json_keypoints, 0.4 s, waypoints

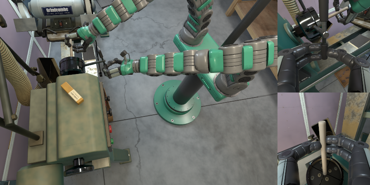R 874 -242 184, 81 -13 -57, -56 14 -82, 6, tips 0 -13 129, 12 11 131, -12 10 130. L 767 -68 187, 77 -53 -35, -63 -71 -32, 7, tips 0 14 129, 12 -11 131, -12 -10 130. Camera 897 376 897, -28 -33 -90, -88 46 10
{"right": {"points": [777.2, -226.5, 252.5, 881.7, -244.1, 194.6, 867.2, -240.5, 173.3], "thumb": [0.0, -12.5, 128.7], "index": [11.5, 10.8, 130.8], "middle": [-11.5, 10.2, 130.0]}, "left": {"points": [674.3, -4.8, 229.2, 758.3, -78.0, 182.7, 775.6, -58.5, 191.3], "thumb": [0.0, 13.8, 129.1], "index": [11.5, -11.5, 130.6], "middle": [-11.5, -10.0, 130.0]}}

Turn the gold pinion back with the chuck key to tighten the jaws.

{"right": {"points": [777.5, -225.5, 252.6, 880.3, -242.7, 192.4, 869.2, -239.9, 176.0], "thumb": [0.0, 0.2, 120.1], "index": [11.5, 0.0, 124.1], "middle": [-11.5, -1.7, 123.2]}, "left": {"points": [680.6, -1.6, 246.9, 766.0, -63.4, 188.6, 778.8, -52.7, 199.5], "thumb": [0.0, 1.3, 121.4], "index": [11.5, -0.2, 124.1], "middle": [-11.5, -0.8, 124.8]}}
